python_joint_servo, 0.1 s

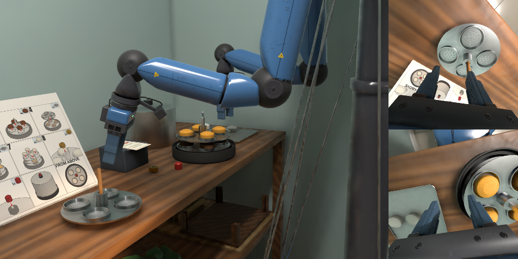R joints 11 -12 120 1 -108 4, 351 -266 128, 0 1 -100, 26 97 1, 57. L joints 14 4 103 2 -90 -2, 512 318 136, 30 4 -95, -21 98 -2, 52. Torso joints 786. Base. Camera 56 1144 398, 28 -94 -22, -96 -28 -4
right.servo_j([0.197, -0.205, 2.093, 0.015, -1.891, 0.070])
right.gripper.move(0.057)
left.servo_j([0.248, 0.070, 1.800, 0.032, -1.564, -0.034])
left.gripper.move(0.052)
torso.move(0.786)
base.move(0.000, 0.000, 0.000)

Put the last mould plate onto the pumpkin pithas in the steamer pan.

right.servo_j([0.361, -0.185, 2.051, 0.005, -1.868, -0.096])
left.servo_j([0.293, 0.121, 1.696, -0.027, -1.534, 0.099])
